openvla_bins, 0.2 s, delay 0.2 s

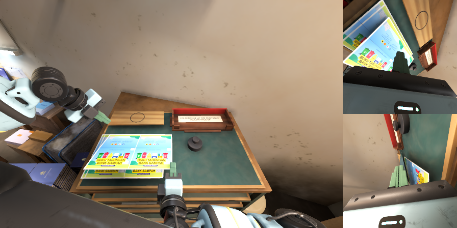R 5 189 474, 0 -43 90, -1 90 43, 0. L -253 24 515, 29 49 82, 65 -73 21, 0. Base. Head 15 41. Camera 1422, 0 -75 -66

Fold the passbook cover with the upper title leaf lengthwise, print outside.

139 110 111 100 128 127 0 128 128 128 128 128 128 0 128 128 128 128 128
